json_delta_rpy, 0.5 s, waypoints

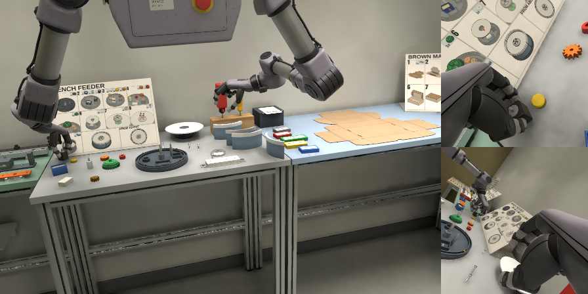R 430 -221 178, 25 51 -83, 37 74 56, 40, tips 15 19 124, 23 74 126, 5 75 125, -11 40 66, -27 37 60. L 527 405 41, 0 0 -100, -81 59 0, 23, tips 15 -29 124, 22 -67 125, 5 -66 125, -11 -40 63, -27 -38 57. Base. Camera -913 130 503, 91 -22 -34, -26 -96 -6

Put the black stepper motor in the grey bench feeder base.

{"right": {"position": {"x": 0.1, "y": 0.4, "z": -0.1}, "thumb": {"thumb_x": -0.3, "thumb_y": -0.6, "thumb_z": 0.1}, "index": {"index_x": 0.1, "index_y": 0.1, "index_z": 0.0}, "middle": {"middle_x": 0.0, "middle_y": 0.4, "middle_z": 0.1}, "ring": {"ring_x": 0.1, "ring_y": 0.0, "ring_z": 0.2}, "little": {"little_x": 0.2, "little_y": 0.0, "little_z": -0.2}}, "left": {"position": {"x": 0.0, "y": -0.3, "z": 51.5}, "rotation": {"roll": 0.0, "pitch": 0.1, "yaw": 0.0}, "grip": 0.08, "thumb": {"thumb_x": 2.1, "thumb_y": -20.4, "thumb_z": -6.6}, "index": {"index_x": -1.0, "index_y": 11.9, "index_z": -2.9}, "middle": {"middle_x": 0.0, "middle_y": 11.0, "middle_z": -4.0}, "ring": {"ring_x": -0.1, "ring_y": -1.1, "ring_z": -5.4}, "little": {"little_x": 0.0, "little_y": -0.5, "little_z": -3.7}}, "base": {"forward": 0.0, "left": 0.8, "turn_left": 0.0}}
